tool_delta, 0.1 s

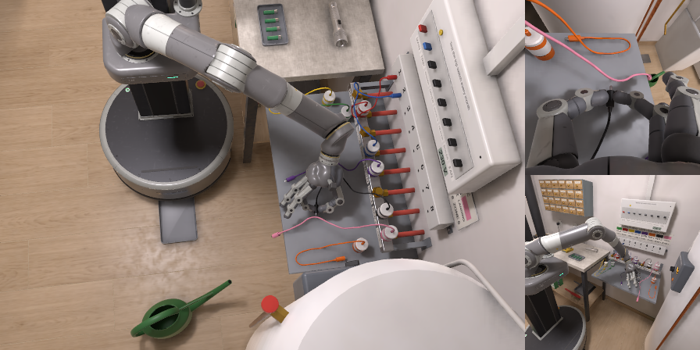R 264 1551 396, -13 70 -70, -99 -12 7, 6, tips 0 -18 158, 30 92 177, 0 11 161, -30 99 174. Base. Camera 1597, 6 95 31, 100 -6 0

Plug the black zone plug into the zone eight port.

R497496508498500502494t500508495i500502499m500485491r500497501
